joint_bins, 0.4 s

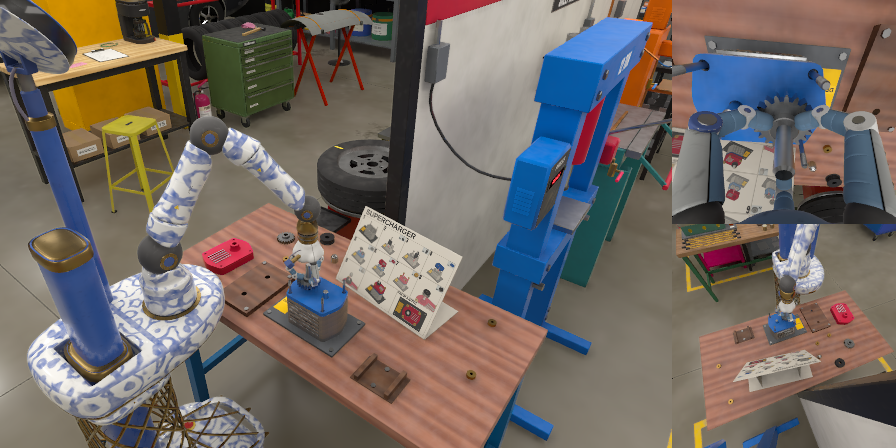R joints 11 27 -29 117 18 41 -115, 386 -230 161, -2 0 -100, 44 90 -1, 26, tips 0 -21 131, 18 10 132, -18 10 131. Torso joints 589. Base. Camera -464 -991 1124, 66 51 -55, 61 -79 0

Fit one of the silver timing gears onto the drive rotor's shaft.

133 136 134 130 134 118 123 20 128 128 128 128 128 128 128 128 128 128 128 128 128
